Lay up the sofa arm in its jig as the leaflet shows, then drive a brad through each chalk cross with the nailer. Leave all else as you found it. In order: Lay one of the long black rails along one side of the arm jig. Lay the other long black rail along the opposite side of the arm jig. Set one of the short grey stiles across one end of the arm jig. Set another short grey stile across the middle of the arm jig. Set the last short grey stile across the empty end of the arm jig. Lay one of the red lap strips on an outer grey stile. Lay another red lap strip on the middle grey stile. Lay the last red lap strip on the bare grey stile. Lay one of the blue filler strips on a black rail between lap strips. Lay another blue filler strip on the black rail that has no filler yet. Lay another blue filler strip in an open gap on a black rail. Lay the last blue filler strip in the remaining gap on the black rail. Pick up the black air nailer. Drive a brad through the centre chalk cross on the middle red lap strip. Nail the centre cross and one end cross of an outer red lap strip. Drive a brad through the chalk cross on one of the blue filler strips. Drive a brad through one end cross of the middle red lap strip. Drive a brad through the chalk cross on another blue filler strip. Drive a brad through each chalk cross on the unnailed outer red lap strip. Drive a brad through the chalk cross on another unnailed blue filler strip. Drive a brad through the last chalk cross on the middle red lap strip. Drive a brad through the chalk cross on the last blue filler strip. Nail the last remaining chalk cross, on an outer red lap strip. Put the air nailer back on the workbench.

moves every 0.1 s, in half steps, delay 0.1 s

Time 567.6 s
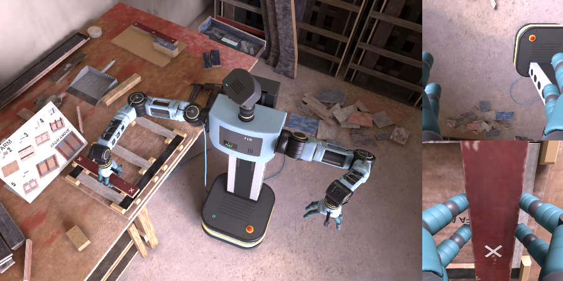C554 R383865457500600500448500415043t519472630i519531631m481530631r481471631e416811526 L613835393500600500407500537111t519566631i519434631m481434631r481566631e657814445

hold
hold
hold
hold
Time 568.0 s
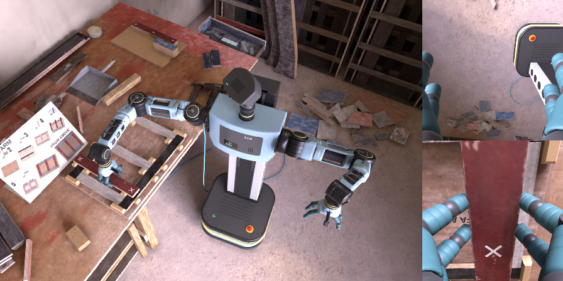C554 R383865456500600500448500415043t519472630i519531631m481530631r481471631e415811526 L613835392500600500407500537111t519566631i519434631m481434631r481566631e657814444

Rt500534486i501448468
hold
hold
R495506497
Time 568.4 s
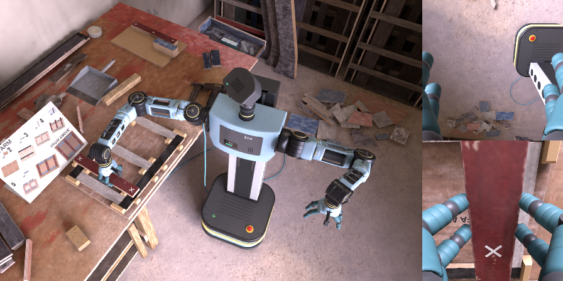C554 R383865456500600500448500415043t519472630i519531631m481530631r481471631e415811526 L613835392500600500407500537111t519566631i519434631m481434631r481566631e657814444

R486518492
R468538483
R454554475501498503500
R450562471
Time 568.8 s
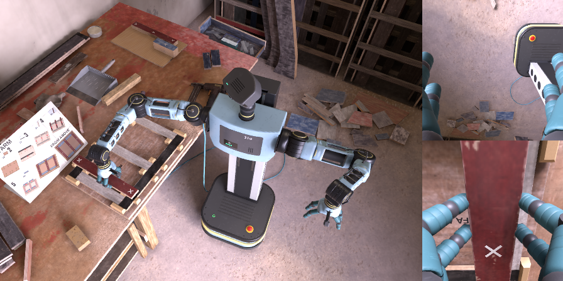C554 R379869455501600500448500415043t519472630i519531631m481530631r481471631e415814521 L613835393500600500407500537111t519566631i519434631m481434631r481566631e657814444

R455562474
R468554483499498502500
R482546491
R492536498
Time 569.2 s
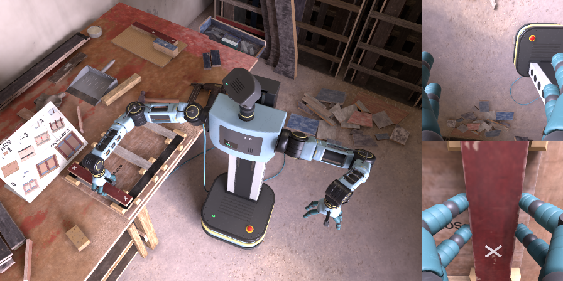C554 R372879450500600500449500414043t519472630i519531631m481530631r481471631e414818514 L613835392500600500407500537111t519566631i519434631m481434631r481566631e657814445

R497530501t500526491i501457480m501457479r501540482
R500522500t500509498i500484496m500484496r500515496 L502500501
Rt500499500i500501500m500501500r500499500
R502506501t500497500i500503500m500503500r500497500
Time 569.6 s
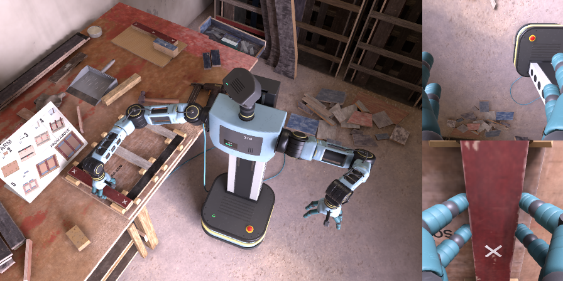C554 R372884450500600500449500414045t519471630i519531631m481531631r481470631e414819513 L613835392500600500407500537111t519566631i519434631m481434631r481566631e657814444

Rt500496500i500505500m500505500r500496500
Rt500491500i500509500m500509500r500491500
Ri500507500m500507500
Rt500495501i500503500m500504500
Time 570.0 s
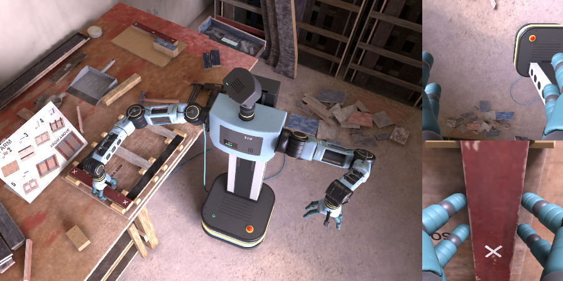C554 R372884450500600500449500414059t519464630i519538631m481538631r481464631e414820513 L613835392500600500407500537111t519566631i519434631m481434631r481566631e657814444

Rr500498500
R501490503
R501478503
R501452503
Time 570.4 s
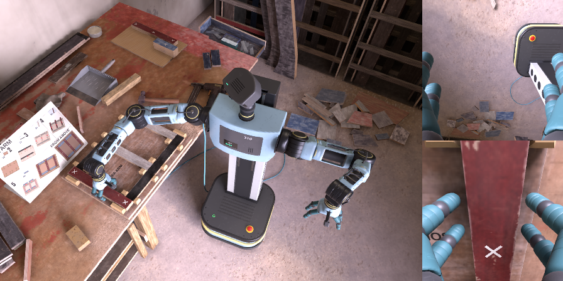C554 R372884450500600500449500414063t519461631i519540631m481540631r481461631e414819514 L613835392500600500407500537111t519566631i519434631m481434631r481566631e657814444

R502424501
R498406508500494500500t500499500i500501500m500501500r500499500
R489406521500486500500
R472426548500470500500
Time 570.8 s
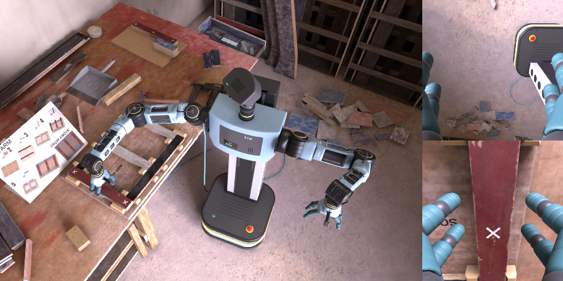C554 R371872451499600500450499413064t519460631i519540631m481540631r481460631e414816515 L613835392500600500407500537111t519566631i519434631m481434631r481566631e657814444

R451454578501452498500
R436478602501434498500
R427492615500424500500
R425498619500422500500
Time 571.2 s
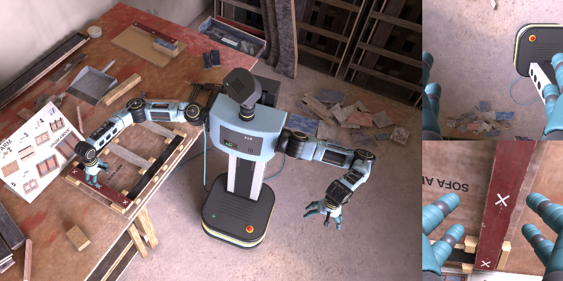C554 R363865463500600499476500403065t519460631i519541631m481540631r481460631e414813521 L613835392500600500407500537111t519566631i519434631m481434631r481566631e657814444

R429498616502426501500
R441498598502436501500
R456498574501452503500
R473500547501468503500
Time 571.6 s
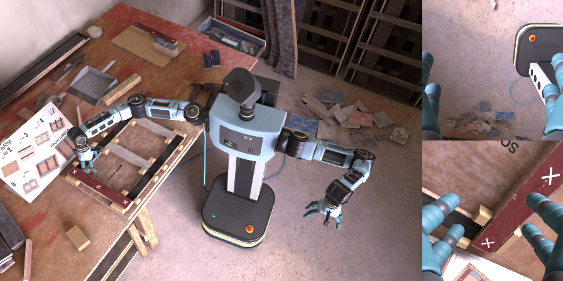C554 R352865480501600499516499401065t519460631i519541631m481540631r481460631e415812524 L613835392500600500407500537111t519566631i519434631m481434631r481566631e657814444

R487500525
hold
R500498504
hold
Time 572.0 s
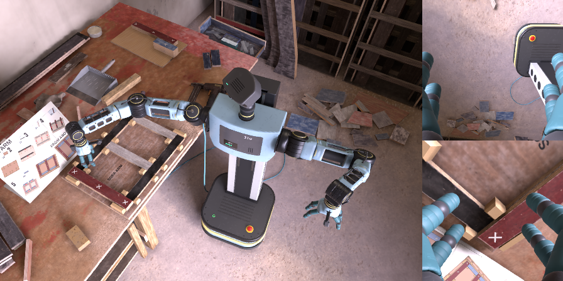C554 R349865485500600500526500403065t519460631i519541631m481540631r481460631e415812524 L613835392500600500407500537111t519566631i519434631m481434631r481566631e657814444

hold
B499500499
B493501493
B481502482
B468504468
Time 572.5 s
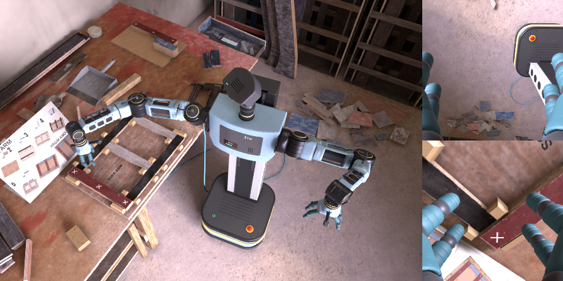C554 R350865489500600500524500403065t519460631i519541631m481540631r481460631e417812531 L612836392500600501408500538111t519566631i519434631m481434631r481566631e657814445

B457506456
B448508448
B441509442
B438509438
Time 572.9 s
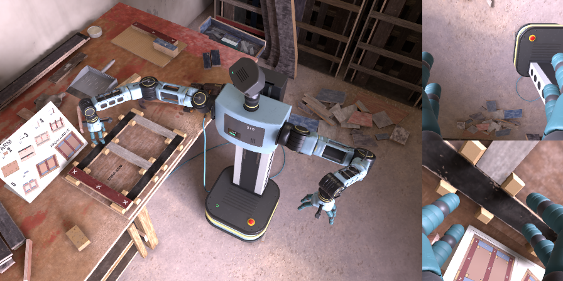C554 R360865533500600500511500401065t519460631i519541631m481540631r481460631e434812568 L606835402500600500414500551111t519566631i519434631m481434631r481566631e659814447

B438509437
B441509441
B447508447
B456507456
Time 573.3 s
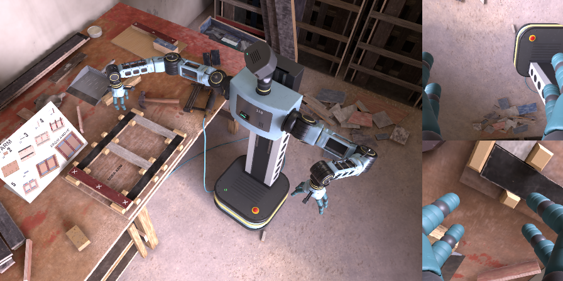C554 R383865589500600500492500400065t519460631i519541631m481540631r481460631e461812608 L601835415500600500424500566111t519566631i519434631m481434631r481566631e661814449

B467505466
B480503479
B492500491
B499493494
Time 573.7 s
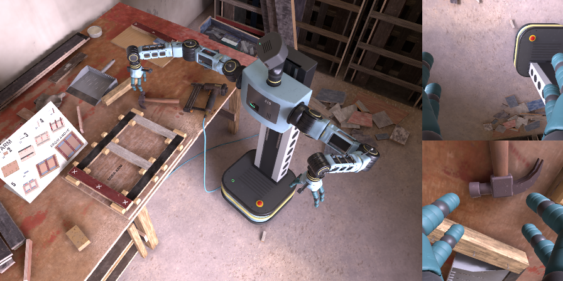C554 R398864614499600499484499401065t519460631i519541631m481540631r481460631e474812622 L600835421500600500431500572111t519566631i519434631m481434631r481566631e661814450

B500483487
B497473477
B495463469
B494454461
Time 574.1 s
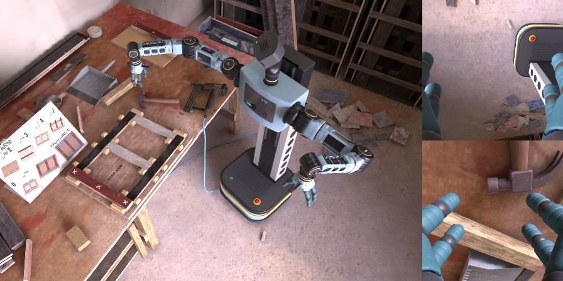C554 R396864628500600501479500402065t519460631i519541631m481540631r481460631e472812637 L588836425500600501434500575111t519566631i519434631m481434631r481566631e648814453

B493447455
B492442451
B492439449
B491439447
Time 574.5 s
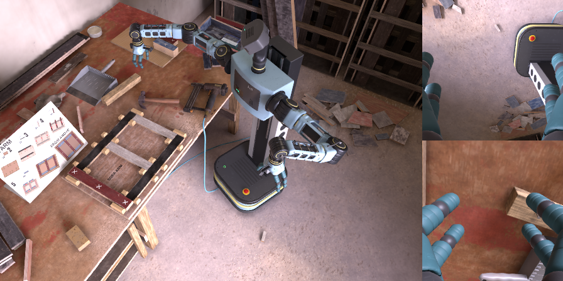C554 R395865673500600500465500406065t519460631i519541631m481540631r481460631e471812673 L557835446500600500445500584111t519566631i519434631m481434631r481566631e620814465

B491440448
B492442450
B493446454
B494453460
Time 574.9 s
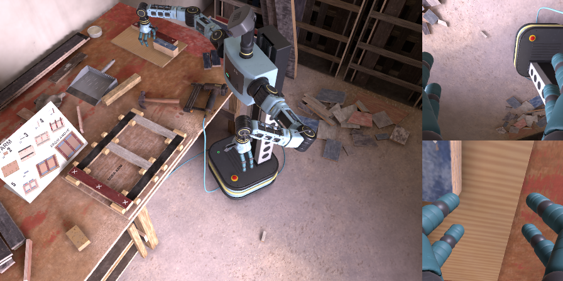C554 R401865723500600500451500413065t519460631i519541631m481540631r481460631e477812709 L527835473500600500459500591111t519566631i519434631m481434631r481566631e592814481

B495462467
B497471475
B498481484
B499492493
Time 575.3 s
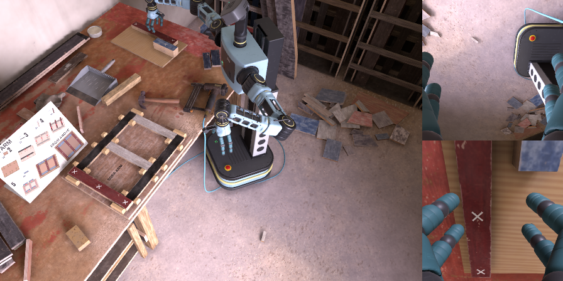C554 R408865751500600500443500417065t519460631i519541631m481540631r481460631e482812728 L511835491500600500467500595111t519566631i519434631m481434631r481566631e579814492

hold
hold
hold
hold
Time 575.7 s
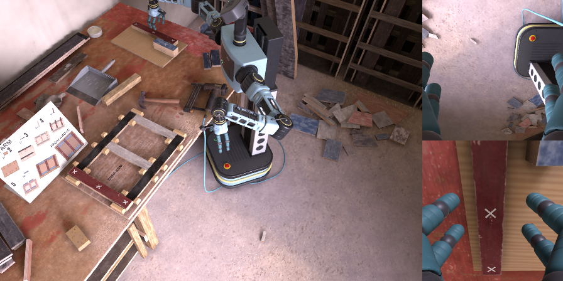C554 R409864752500600500443500418065t519460631i519541631m481540631r481460631e482812728 L510836491500600500468500595111t519566631i519434631m481434631r481566631e578814492

hold
hold
hold
hold
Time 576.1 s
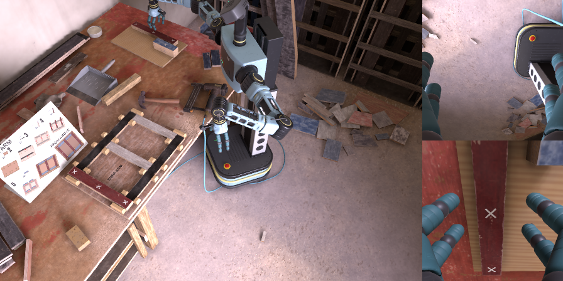C554 R409865753500600500443500418065t519460631i519541631m481540631r481460631e482812728 L510835492500600500468500595111t519566631i519434631m481434631r481566631e578814492

R504508499
R504524500
R506552504
R509574505
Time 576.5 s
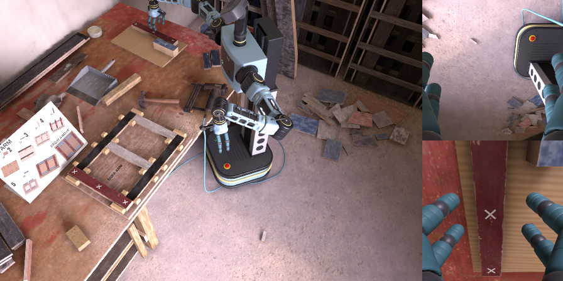C554 R409867752500600500443500418065t519460631i519541631m481540631r481460631e482812728 L510835492500600500468500595111t519566631i519434631m481434631r481566631e578814492

R508584503
R505582502
R504568500
R504550499
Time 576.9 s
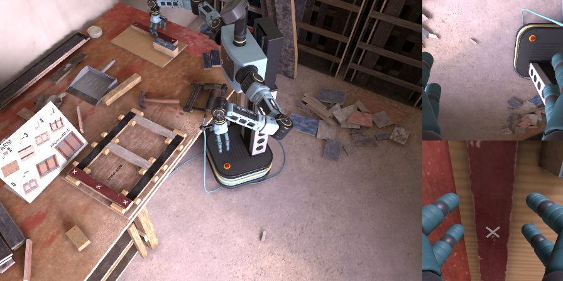C554 R410881753500600500443500418065t519460631i519541631m481540631r481460631e481815727 L510835492500600500468500595111t519566631i519434631m481434631r481566631e578814492

R502528499
hold
R503502501
Rt500506500i500494500m500494500r500506500
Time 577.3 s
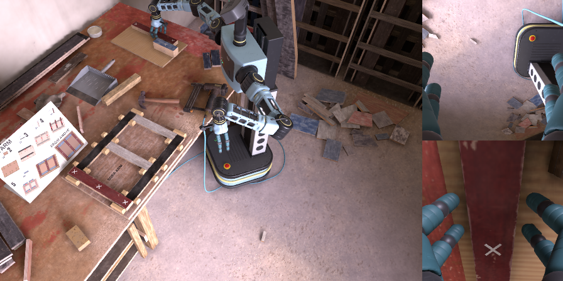C554 R410886753500600500443500418065t519460631i519541631m481540631r481460631e481816727 L510835492500600500468500595111t519566631i519434631m481434631r481566631e578814492

Rt500512500i500488500m500488500r500512500
R502500499t500512500i500488500m500488500r500512500
Rt500507500i500489500m500489500r500511500
Rt500509498i500485497m500485497r500514497
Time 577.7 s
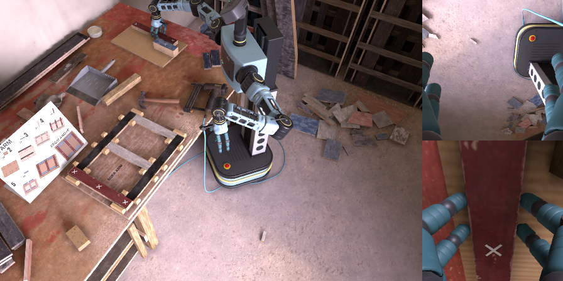C554 R410886753500600500443500418047t519469632i519532631m481532631r481469631e481816727 L510835492500600500468500595111t519566631i519434631m481434631r481566631e578814492

Rt500523492i500465487m500465487r500534487
Rt500535484i500450472m500450472r500549472
R502498499t500535484i500450471m500450471r500550471
Rm500450470
Rr500548472
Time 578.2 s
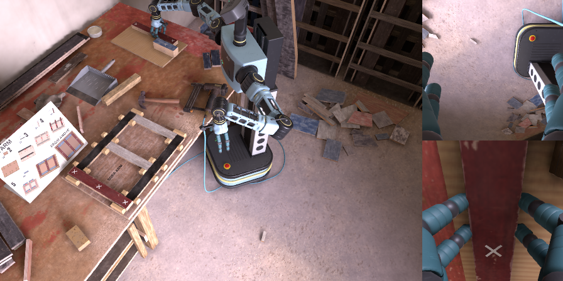C554 R410886753500600500443500418043t519472630i519531631m481530631r481471631e481816727 L510835492500600500468500595111t519566631i519434631m481434631r481566631e578814492

Ri500449470
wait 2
R502486499
R502470499
R502440499
R504414499500502500500
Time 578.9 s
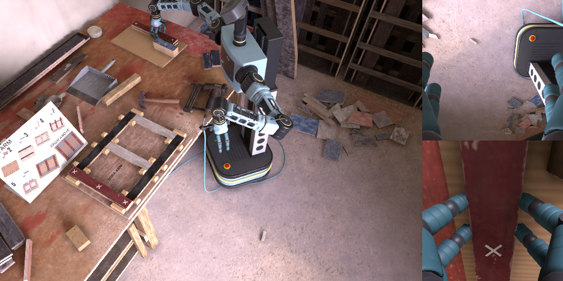C554 R410882753500600500443500418043t519472630i519531631m481530631r481471631e481815728 L509835492500600500468500595111t519566631i519434631m481434631r481566631e578814492

R503400492500504500500
R503404481500510500500
R506428455500524500500
R509454425500538500500
